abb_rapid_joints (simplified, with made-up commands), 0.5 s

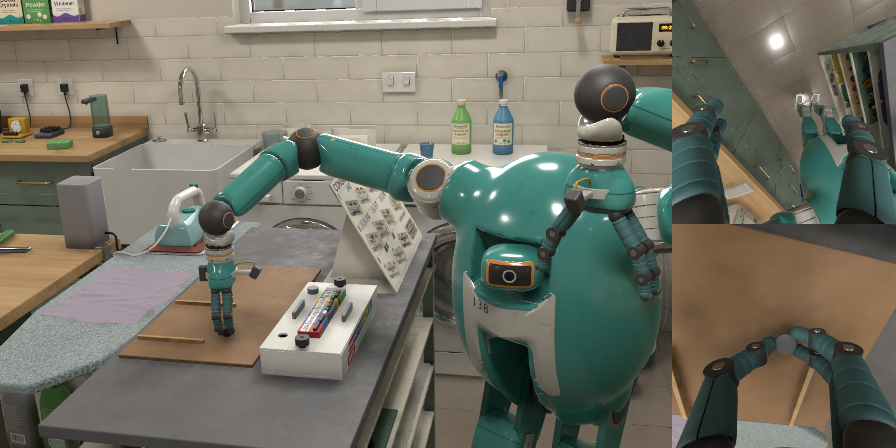R joints 54 101 -61 96 102 -72 -33, 380 -526 923, 1 1 -100, 73 68 1, 16, tips 0 -16 145, 12 15 147, -12 17 147. L joints 118 81 -73 92 -63 113 -46, 409 305 1241, 0 0 -100, 0 -100 0, 126, tips 0 75 145, 12 -74 147, -12 -74 147. Torso joints 481. Base. Camera 1362 771 1647, -68 -67 -30, -69 72 -5
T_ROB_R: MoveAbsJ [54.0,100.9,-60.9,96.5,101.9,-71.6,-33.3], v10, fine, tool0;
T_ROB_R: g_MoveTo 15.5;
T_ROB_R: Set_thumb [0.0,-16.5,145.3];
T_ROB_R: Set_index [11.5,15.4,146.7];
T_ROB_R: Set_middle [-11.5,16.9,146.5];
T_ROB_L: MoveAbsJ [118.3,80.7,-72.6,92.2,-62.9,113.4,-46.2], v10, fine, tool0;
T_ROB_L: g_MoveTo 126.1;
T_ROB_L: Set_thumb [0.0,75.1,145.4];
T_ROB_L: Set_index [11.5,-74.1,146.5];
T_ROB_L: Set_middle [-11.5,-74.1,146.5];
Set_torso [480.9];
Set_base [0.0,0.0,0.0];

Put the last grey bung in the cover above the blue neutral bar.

T_ROB_R: MoveAbsJ [58.5,100.5,-57.0,106.7,100.4,-77.4,-19.7], v150, fine, tool0;
T_ROB_R: g_MoveTo 0.8;
T_ROB_R: Set_thumb [0.0,-3.8,140.7];
T_ROB_R: Set_index [11.5,6.4,143.8];
T_ROB_R: Set_middle [-11.5,6.8,143.5];
Set_base [-0.1,0.0,0.0];
